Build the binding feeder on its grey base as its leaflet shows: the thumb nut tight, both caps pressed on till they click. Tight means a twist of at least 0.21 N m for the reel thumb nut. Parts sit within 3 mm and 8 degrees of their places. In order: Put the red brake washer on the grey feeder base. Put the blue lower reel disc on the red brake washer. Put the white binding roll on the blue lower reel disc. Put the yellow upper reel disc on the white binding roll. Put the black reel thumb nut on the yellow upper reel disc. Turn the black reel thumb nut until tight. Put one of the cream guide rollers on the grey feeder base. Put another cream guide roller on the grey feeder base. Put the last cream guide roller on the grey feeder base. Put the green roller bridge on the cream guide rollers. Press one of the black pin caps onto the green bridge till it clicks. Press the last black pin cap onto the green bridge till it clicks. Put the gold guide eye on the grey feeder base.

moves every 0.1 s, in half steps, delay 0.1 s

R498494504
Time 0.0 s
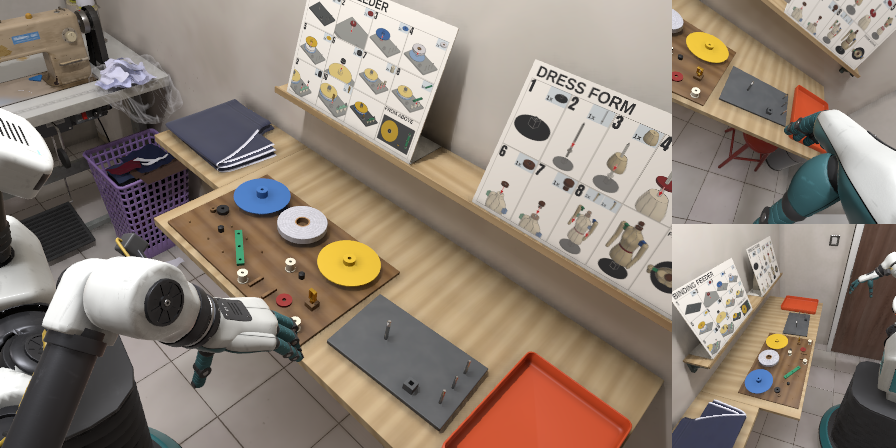C541 R481643352500600500583500555096t515488623i521606624m504606625r487607622l472604602e428642281

R498490504e507504501
R498482504e506494499
R497472502e502482496
R495460503e500468496
R495450503e497454495
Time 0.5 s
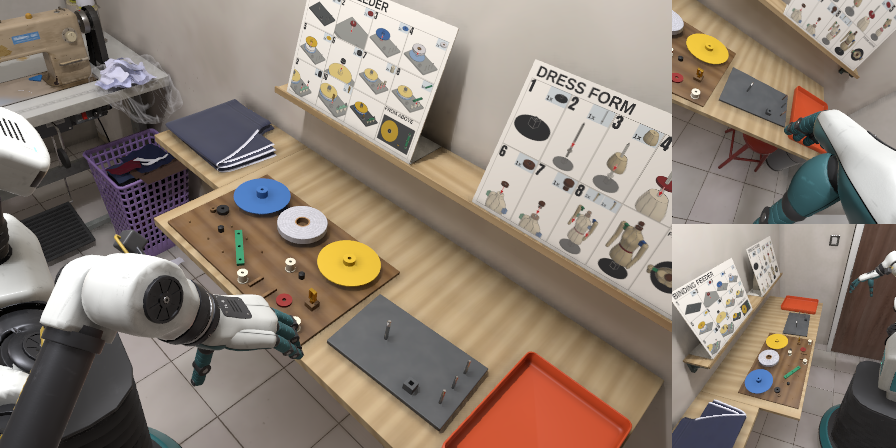C541 R481641351500600500583500555096t515488623i521606624m504606625r487607622l472604602e427639281

R495440503499500498500e485436495
R498434504e467412498
R499430505e454400503
R499434505e467412503
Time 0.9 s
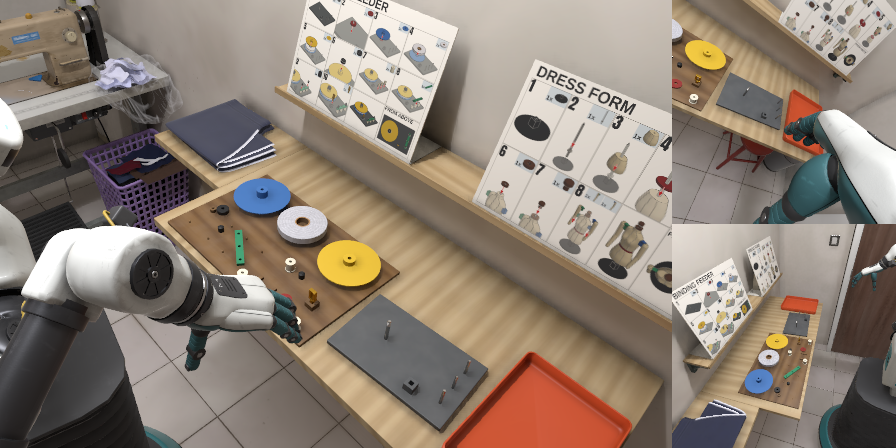C541 R480632351500600500583499555096t515488623i521606624m504606625r487607622l472604602e422625280

R499440505502500499500e487434498
R500450504e503456494
R503454505e504458495
R501454506e504456495
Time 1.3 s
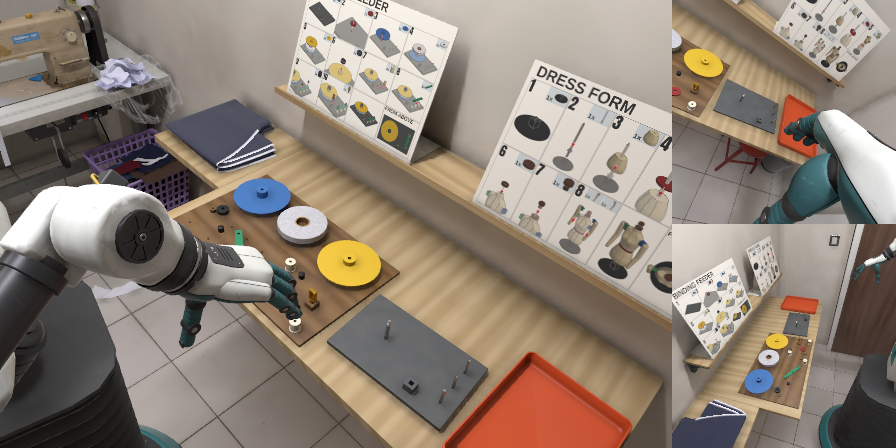C541 R480621351501600501583499555096t515488623i521606624m504606625r487607622l472604602e416609280

R499450505e498448497
R499450505e501450497
R500448504e497446499
R500452504e501450497
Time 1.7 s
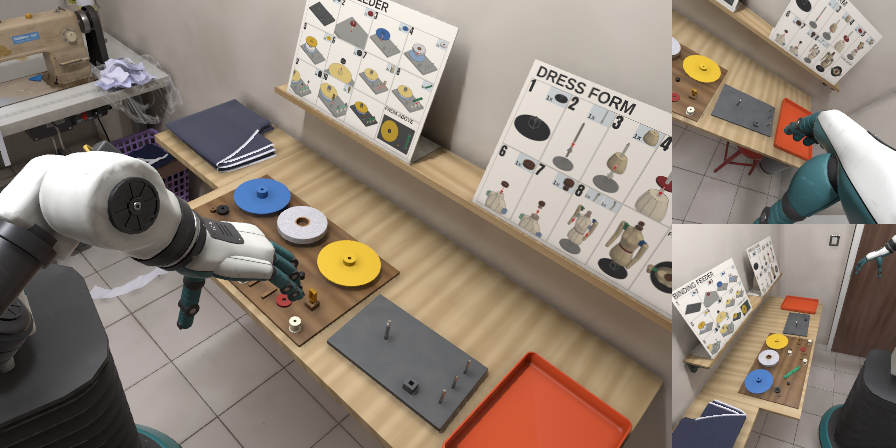C541 R480612351501600501583499555096t515488623i521606624m504606625r487607622l472604602e414598280

R501452506e501452497
R501456506e509460495
R501454506e507456496
R501454506e505454497
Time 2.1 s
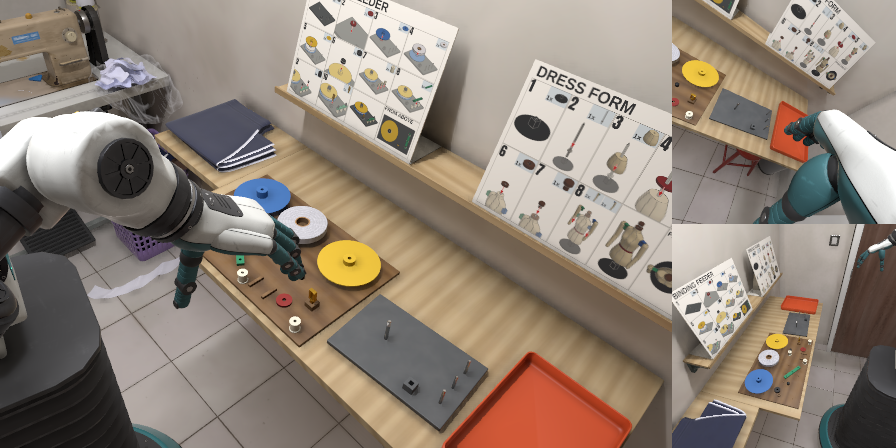C541 R480604351501600501583499555096t515488623i521606624m504606625r487607622l472604602e412587281

R500454504498500501500e505458497
R500452504e509460495
R501450506e509456495
R501448506e505452497
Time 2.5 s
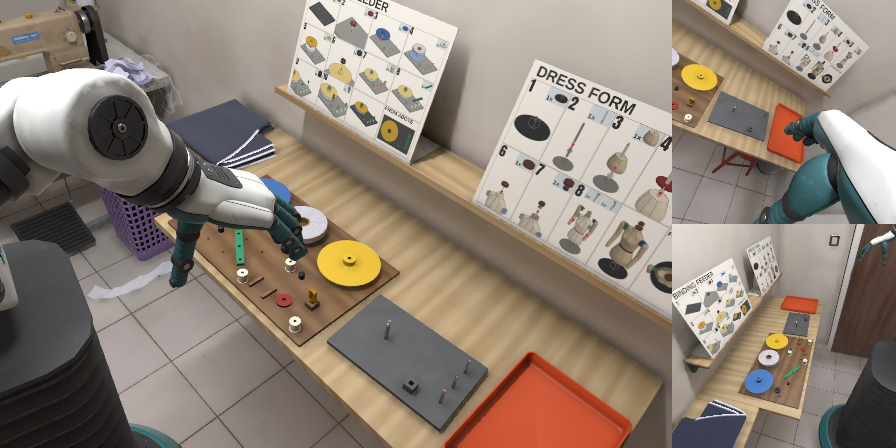C541 R480595351500600500583500555096t515488623i521606624m504606625r487607622l472604602e411577281

R501450506e507456496
R501452506e512466493
R501460506e527482487
R503470505e532496484
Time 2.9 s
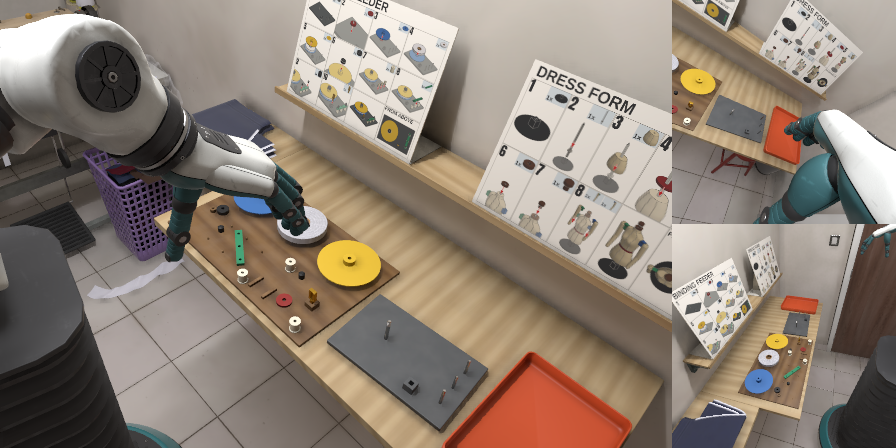C541 R480587351500600500583500555096t515488623i521606624m504606625r487607622l472604602e411567281

R503480505e526504490
hold
hold
hold
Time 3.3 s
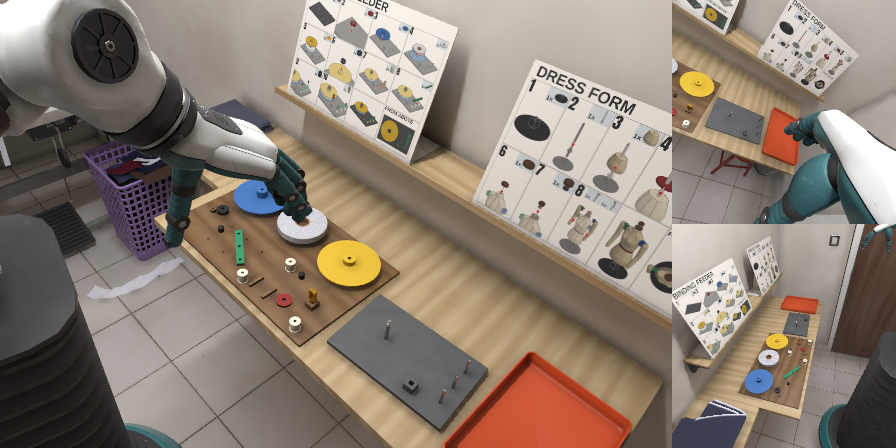C541 R481583351500600500583500555096t515488623i521606624m504606625r487607622l472604602e414565279

hold
hold
hold
Ri499500500m500495500r500499500
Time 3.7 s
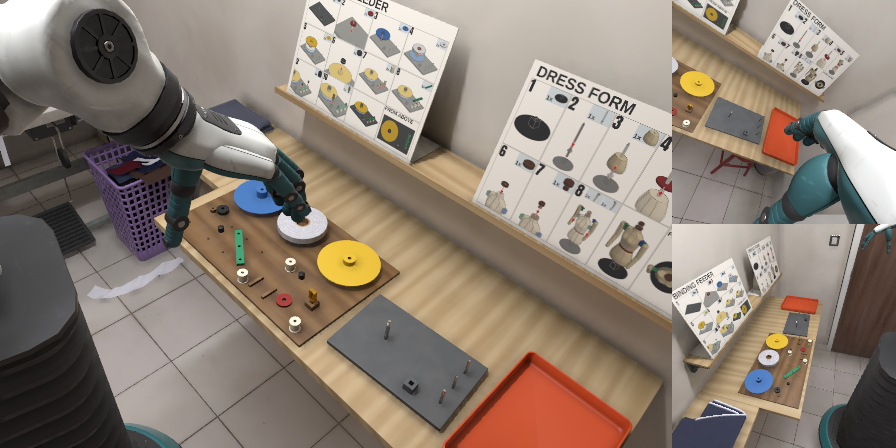C541 R481583351500600500583500555096t515488623i521606624m504606625r487607622l472604602e414565279

Ri497500500m500471496r500482501l500495503
Ri495500500m501447477r501452490l503467506
Rm502448460r502438461l507440489
Ri497500500m502470456r502457450l507444460
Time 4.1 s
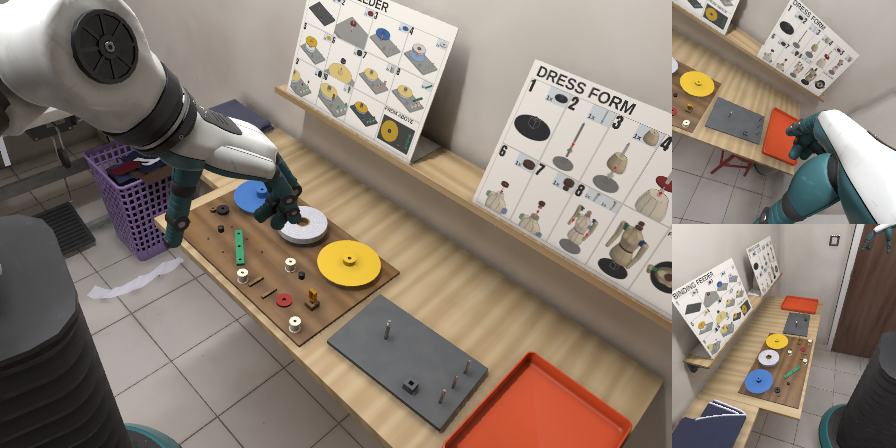C541 R481583351500600500583500555080t515488623i517605624m505562611r488570617l474581609e414565279

Rl502472455
R501496506m500499489r501498481
Rm500499497l500502491
Rr500500495l501500496
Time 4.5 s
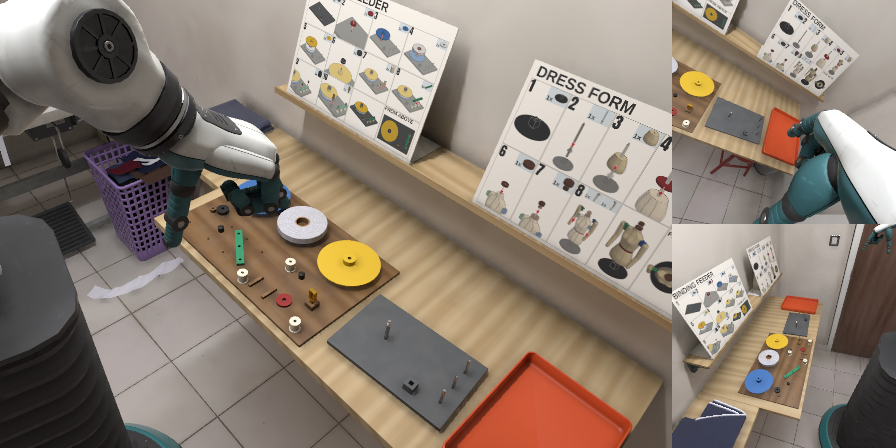C541 R481583351500600500583500555072t515488623i515605624m506544575r490540569l478539563e414565279

B502506508
B505518523
B509531540
B512542554
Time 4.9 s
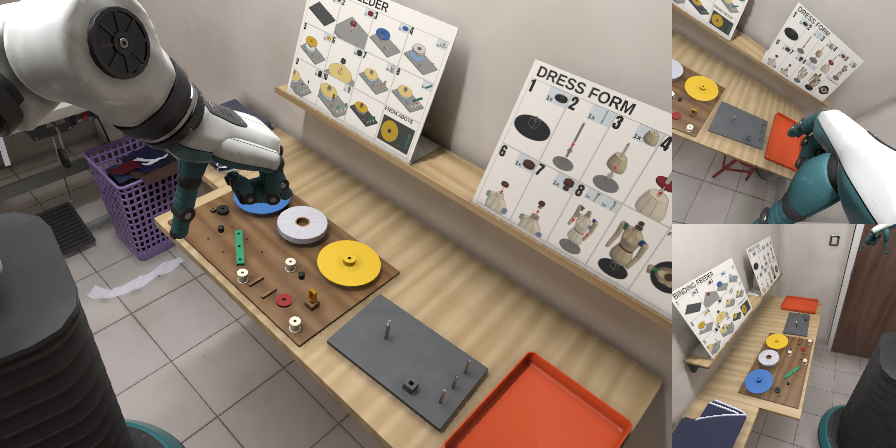C541 R481584358500600501581499559071t515488623i515605624m506543575r490540566l479539560e416564284

B514550564
B515554569
R499490503 B515555570
B513549563
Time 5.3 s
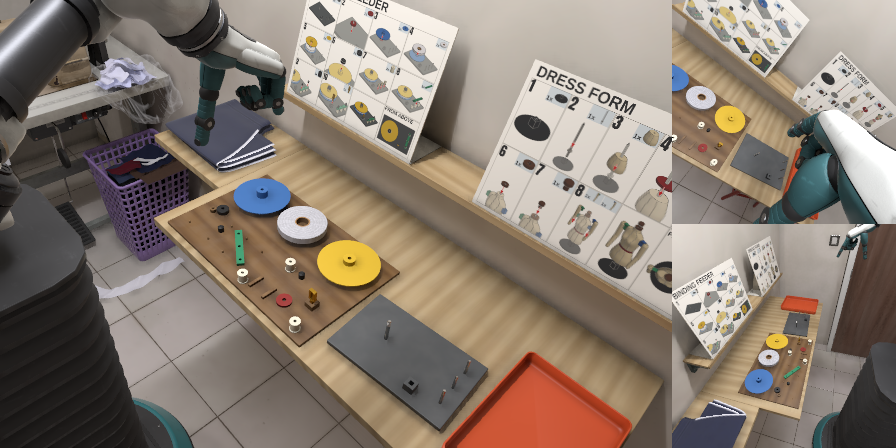C541 R476583404500600500569500573071t515488623i515605624m506543575r490540566l479539560e425562313

B511539552
R500496488 B508528537
B504515519
hold
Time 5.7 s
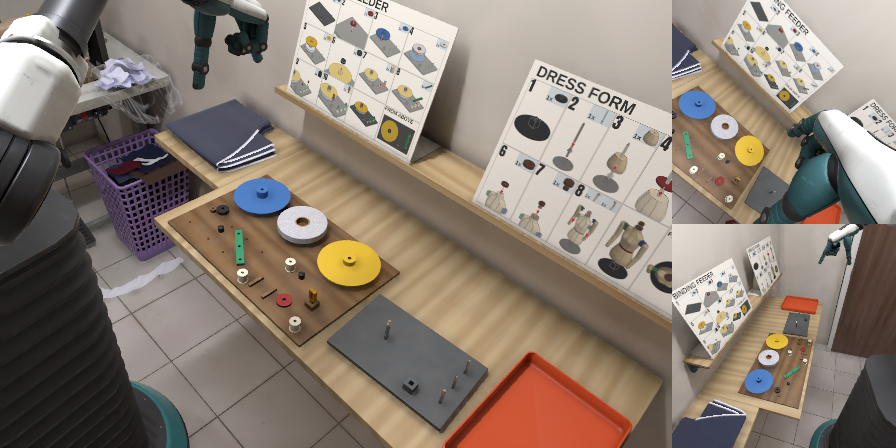C541 R468583432500600500559500581071t515488623i515605624m506543575r490540566l479539560e432566339

hold
hold
hold
hold
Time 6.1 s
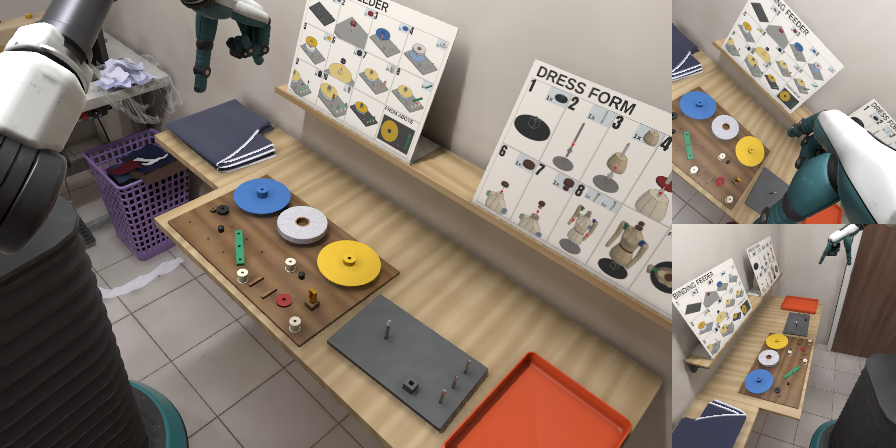C541 R469583431500600501558499582071t515488623i515605624m506543575r490540566l479539560e432566340

hold
hold
hold
hold
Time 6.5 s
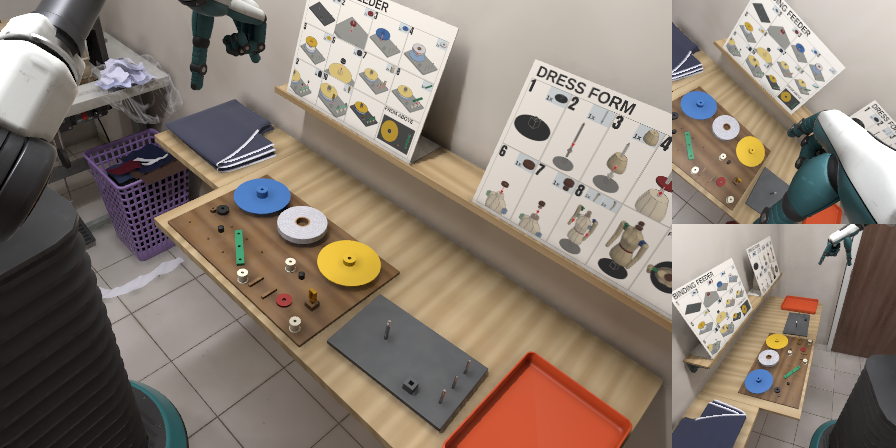C541 R467583432500600500558500581071t515488623i515605624m506543575r490540566l479539560e431564340

hold
hold
hold
R499496507
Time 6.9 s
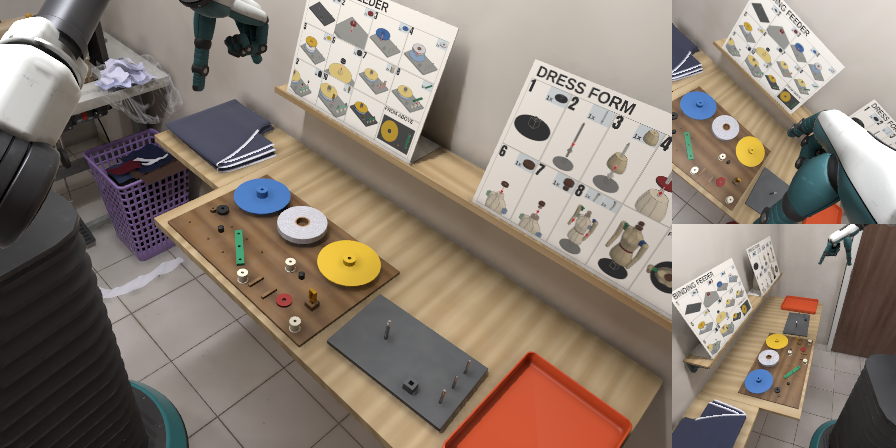C541 R468583432500600500558500581071t515488623i515605624m506543575r490540566l479539560e431565340

R506498510
R512502514501498497500
R520504519502498496500
R525508523503498494500
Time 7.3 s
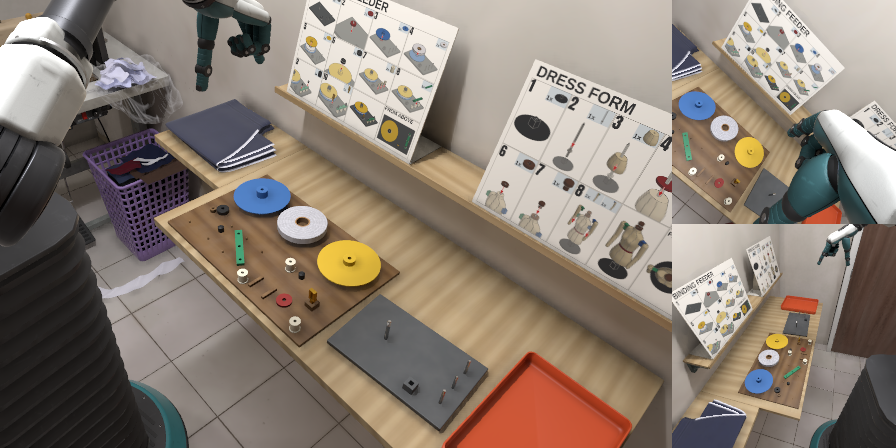C541 R469584433501600501557499582071t515488623i515605624m506543575r490540566l479539560e432565341

R530510529503498494500
R533516534505496493500
R538518538505496493500
R543522542507498492500
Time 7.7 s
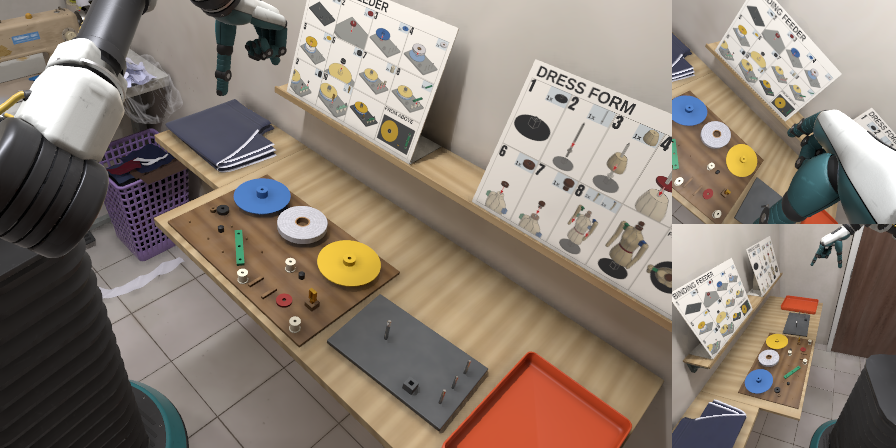C541 R475587438505600504556494583071t515488623i515605624m506543575r490540566l479539560e439570343

R547524547508498491500
R547528549510498490500
R547534554512498489500
R546538557512500489500
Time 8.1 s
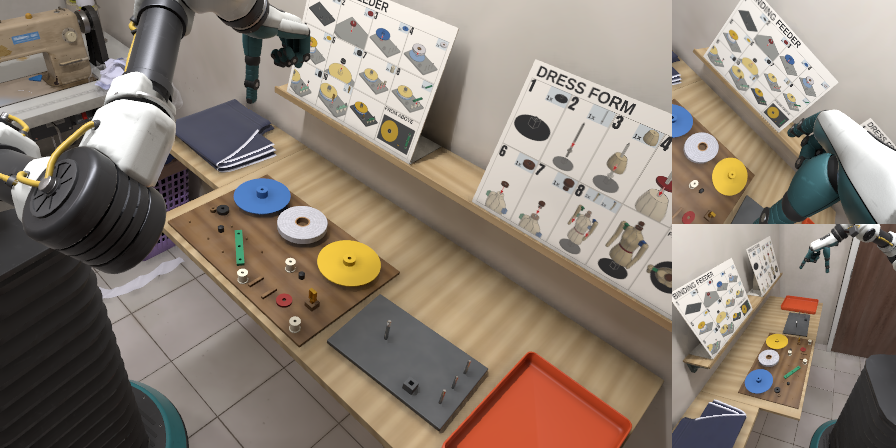C541 R484592446510599510554486583071t515488623i515605624m506543575r490540566l479539560e449580348

R544542558515500489500
R544544558515502489500
R541550560517504490500e540612551
R539554556516506491500e526602545
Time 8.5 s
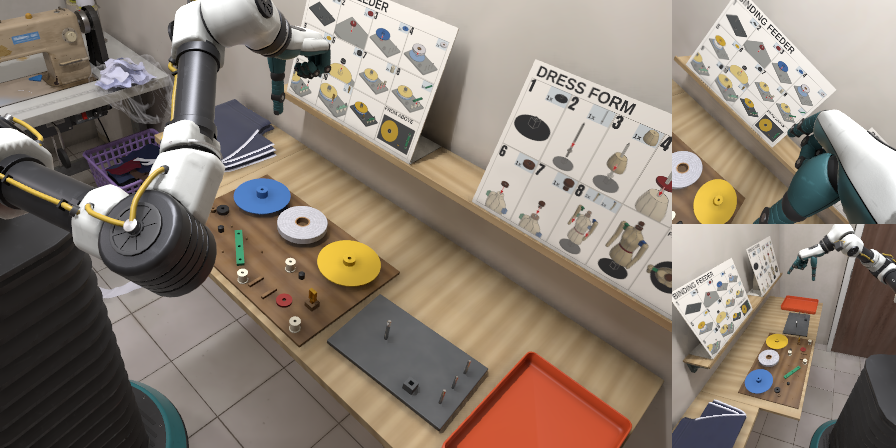C541 R493601456517597519553475581071t515488623i515605624m506543575r490540566l479539560e459598357

R532556556518506492500e521618553
R529556550518508492500
R525562548519510494500
R519562542518512495500
